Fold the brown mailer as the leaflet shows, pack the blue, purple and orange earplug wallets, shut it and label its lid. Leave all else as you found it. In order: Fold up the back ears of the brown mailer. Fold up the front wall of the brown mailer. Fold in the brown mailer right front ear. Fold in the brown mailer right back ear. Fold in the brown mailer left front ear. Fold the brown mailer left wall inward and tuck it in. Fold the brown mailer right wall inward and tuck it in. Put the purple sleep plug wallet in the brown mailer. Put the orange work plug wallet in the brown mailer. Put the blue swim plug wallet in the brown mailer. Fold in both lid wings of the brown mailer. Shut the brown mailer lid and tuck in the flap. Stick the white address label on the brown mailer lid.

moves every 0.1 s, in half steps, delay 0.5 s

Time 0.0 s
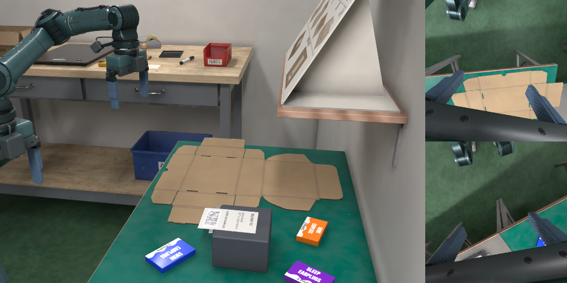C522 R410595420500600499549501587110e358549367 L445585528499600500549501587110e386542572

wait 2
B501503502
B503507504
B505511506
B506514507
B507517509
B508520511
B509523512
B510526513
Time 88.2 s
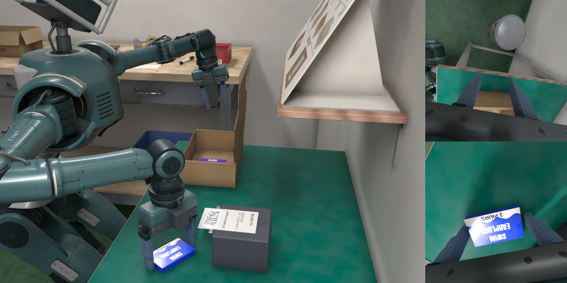C522 R478638433500600500572500569097e409579404 L504610590521598497597479485050e456576654

hold
R500500500500500500497
hold
R500496504500502500497
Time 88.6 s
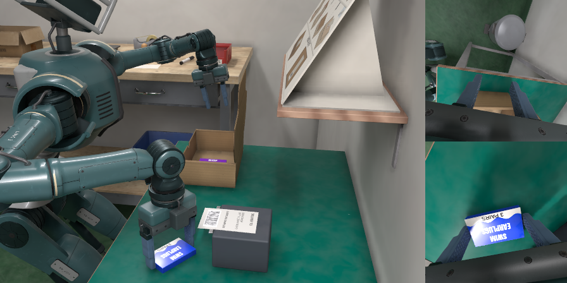C522 R478638433500600500572500569091e409579404 L504610590521598497597479485050e456576655

R499472530501510498500
R498448559501518498497
R502448583502522501500
R507460596503524499500
R511468603503524499500
R515470603503524499500e589478518
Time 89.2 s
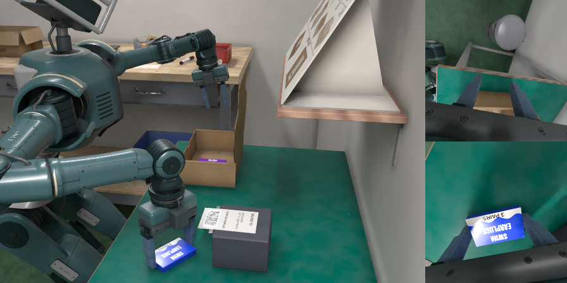C522 R478638433500600500573500569087e409579404 L504610590521598497597479485050e456576655

R518472602503522499500e600474528
R520474603501522498500e603470536
R522476603503522499500e604470547
R524478602503522499500e600472554
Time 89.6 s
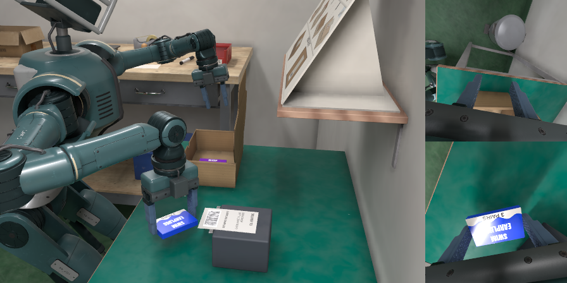C522 R479627450501600501582498557087e418577404 L504610590521598497597479485050e456576655

R524480602503524499500e596472564
R523482604503524499500e590472572
R522484603502524501500e584474580
R521488605502524501500e576474587
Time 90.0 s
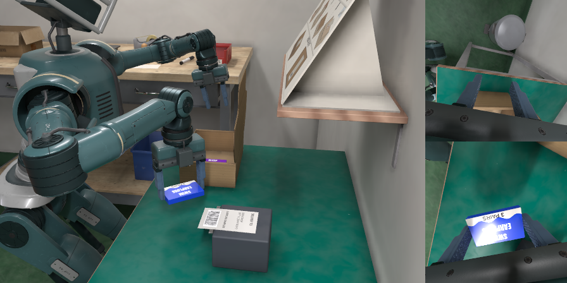C522 R483621472503600501591497542087e440572409 L504610590521598497597479485050e456576655

R520492607501524498500
R519496604501522498500
R521500605502522501500
R521504605501522503500
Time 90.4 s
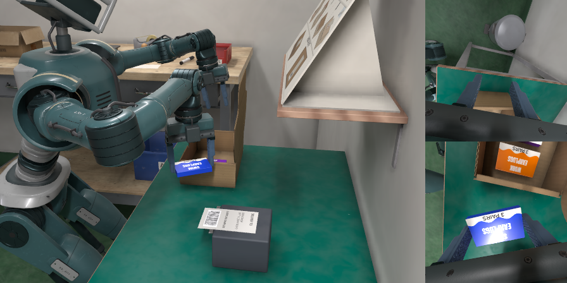C522 R488617495503600501597496525087e461565423 L504610590521598497597479485050e456576655

R523506604501522503500
R528506600501520503500
R531506588501518503500
R531506570501514503500
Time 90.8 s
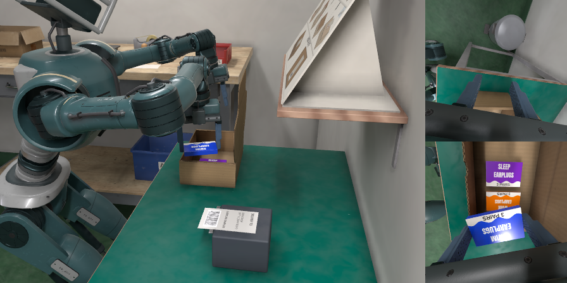C522 R493615518504600500600496508087e477560444 L504610590521598497597479485050e456576654

R519504540499508502500
R507500512
hold
hold
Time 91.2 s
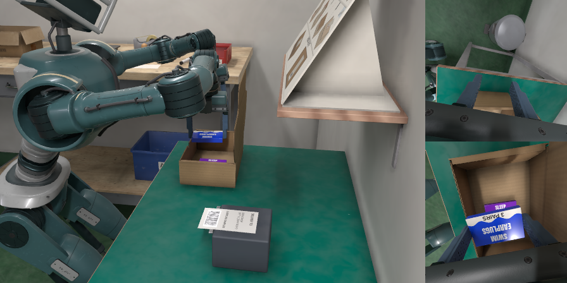C522 R498616540502600500600498491087e485560466 L504610590521598497597479485050e456576655

R501500498
hold
R501500498
R502500496
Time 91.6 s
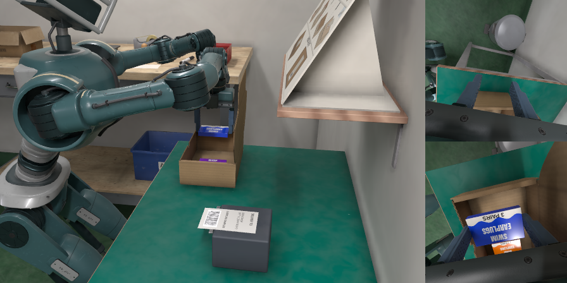C522 R502616550500600499599500484087e487561477 L504610590521598497597479485050e456576655

hold
hold
hold
R499500502 B500500499
R503500504500498500500 L501500503500498500500 B498501497
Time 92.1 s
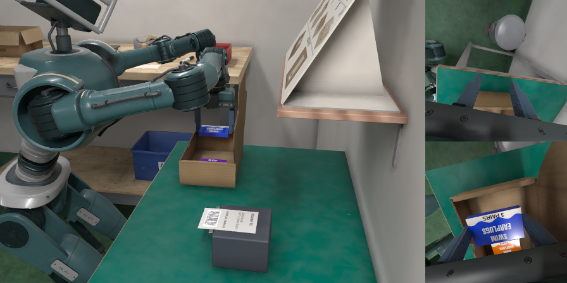C522 R502616550500600499599500485087e487561477 L504610590521598497597479485050e456576655

R505500507 L503500508 B497502493
R507500512500496500500 L502500514500496500500 B495502490
R510500516500494500500 L503500517500494500500 B494503487
R513500519500494500500 L503500517500494500500 B492503484
R514500522500492500500 L504500520500492500500 B491504482
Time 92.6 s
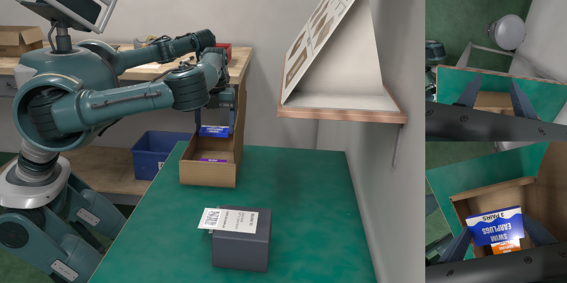C522 R503616549500600499599500485087e487561477 L504610590521598497597479485050e456576654

R516500523500492500500 L505500522500492500500 B491505480
R516500523501492498500 L504500524500492500500 B490505479
R517500526501490498500 L505500527500492500500 B490505478
R517500524500490500500 L504498524500490500500 B490505478
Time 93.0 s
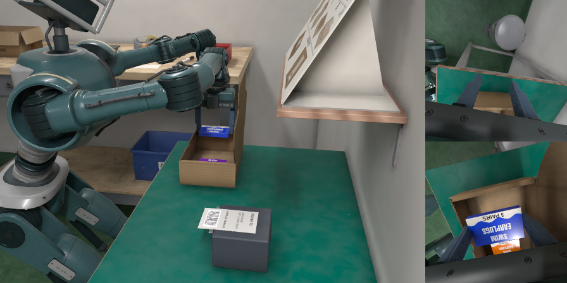C522 R503616550500600499599500485087e483561478 L504610590521598497597479485050e456576655

R517500524500492500500 L504500524500492500500 B490505478
R516502523502492501500 L504502524500492500500 B490504480
R513500519502494501500 L503500521500492500500 B491504481
R512500517500494500500 L503500517500494500500 B492504484
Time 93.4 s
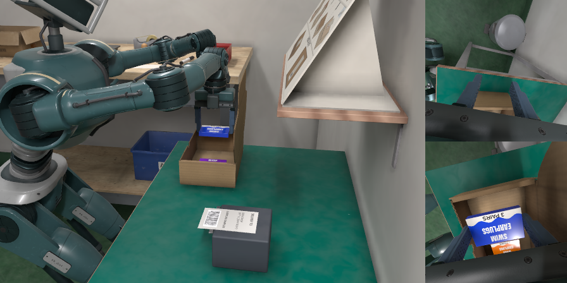C522 R503617550500600499599499485087e476562480 L504610590521598497597479485050e456576655

R510500516501494498500 L504500515500494500500 B494503486
R509500513501496498500 L503500512 B495502489
R507500508500498500500 L504500506500498500500 B497501493
L503500504500498500500 B498501496
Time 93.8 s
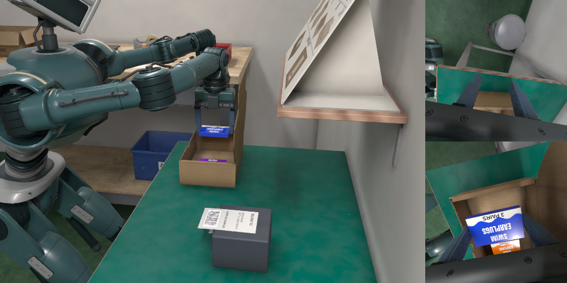C522 R502616550500600500599500485087e468563483 L504610590521598497597479485050e457576655

L501500503
hold
hold
hold
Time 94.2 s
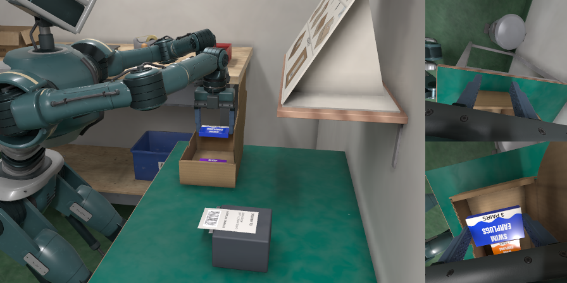C522 R503616549500600500599500484087e463563486 L504610590521598497597479484050e457577655

R502534505
R505566509
R503578508
R501570503
R499556502
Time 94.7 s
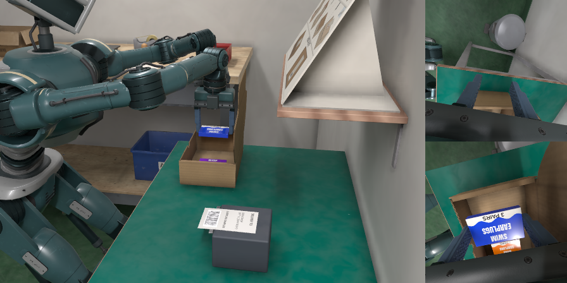C522 R502616549500600500599500484087e462563486 L504610590521598497597479485050e457577655

R500540500500500500509
R500520500
hold
R500500500
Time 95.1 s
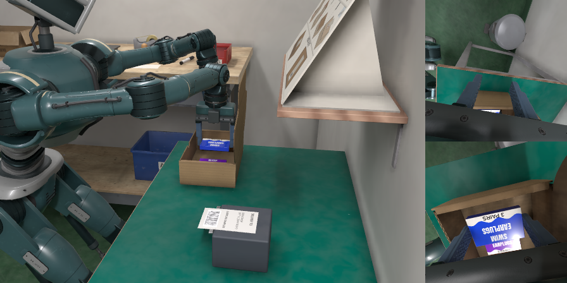C522 R503630551500600500599500484087e463569487 L504610590521598497597479485050e457577655

hold
hold
hold
R500500500
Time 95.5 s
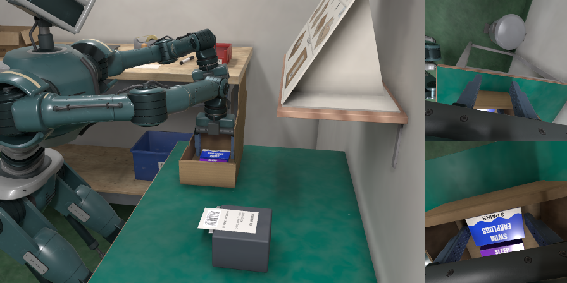C522 R503637551500600500599500484096e463574488 L504610590521598497597479485050e457577655

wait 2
R499462502
R500422500500500500460
R499392497500500500460
R495382491499500497460
R489378477498500490460
R484382464496500485460
R487384454498500481460
R493386450498500481460
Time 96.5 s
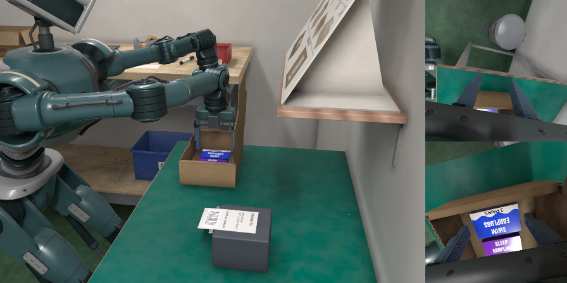C522 R503629551500600500599500484094e463570488 L504610590521598497597479485050e457577655

R514390447497500483460
R537394445497500488461
R553400445497500488500
R561410447497500488500
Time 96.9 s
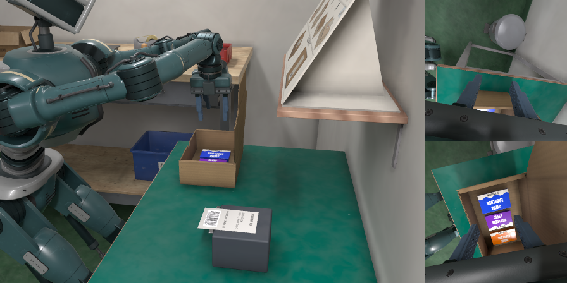C522 R501603546507600499598493484057e460555482 L504610590521598497597479485050e457577655

R567450461
R568492477499500497500 L498500495498500499476
R546508491 L491502467484498497500
R517504497 L480500435469498496500
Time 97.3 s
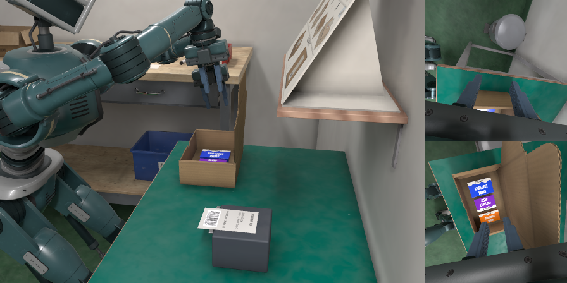C522 R504578535520598497597480484021e455543475 L504610590521598497597479485050e457577655

L473498421462498495500
L474500419461498493500
L478508421461498493500
L479516428465500494500
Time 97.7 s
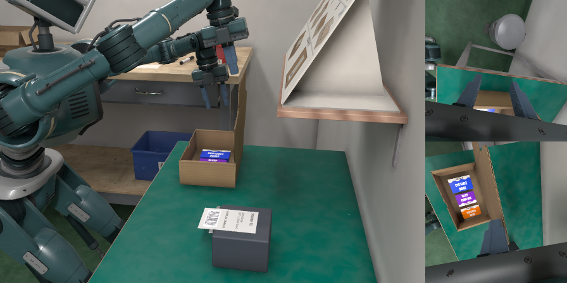C522 R517566526525597496596475484000e453540480 L504610590521598496597479485049e457577655

L486530456479500497500
L493542481491500500500
L499540497
L500530500
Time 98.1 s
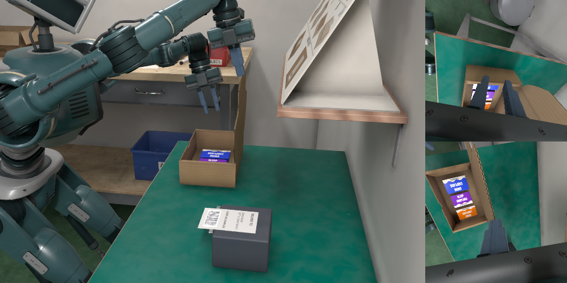C522 R520567525525597496595474484000e454541481 L499610574525593472596472493026e457580656

L500516500
hold
L501514503502500501500
hold
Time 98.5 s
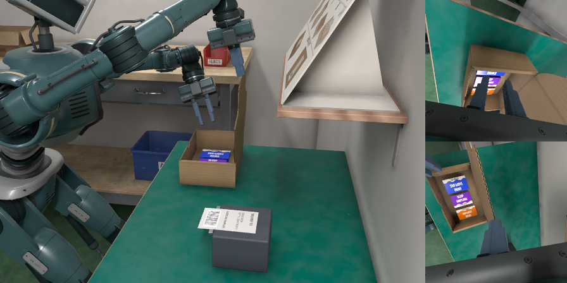C522 R520567525525597496595474484000e454541481 L496616564527586457595469499026e456585656

hold
hold
hold
R504500502
